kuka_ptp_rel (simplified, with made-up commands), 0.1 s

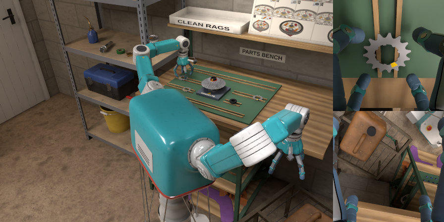R joints 21 140 -7 127 -42 73 115, 294 -383 1002, 0 0 -100, 0 100 0, 126, tips 0 -73 123, 72 0 123, 0 72 123, -72 0 123. L joints 70 101 -69 80 -75 87 -111, 412 623 908, 0 0 -100, -30 -96 0, 73, tips 0 43 123, 43 0 123, 0 -43 123, -43 0 123. Torso joints 326. Base. Camera -417 -983 1824, 33 77 -55, 90 -44 -7

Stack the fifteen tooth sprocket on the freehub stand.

L: PTP_REL {A1 -0.08, A2 -0.06, A3 -0.05, A4 -0.36, A5 0.02, A6 -0.05, A7 -0.33}
L: GRIP(73.5)
